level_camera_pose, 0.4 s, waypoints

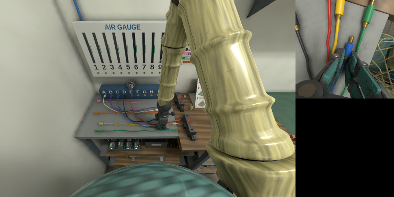R 101 680 408, 3 100 -1, -3 -1 -100, 13. Base. Camera 1564, 0 70 72, 100 0 0
R525670352503600499497499400013 B500500500

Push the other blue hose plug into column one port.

R525664352503600500498500400000
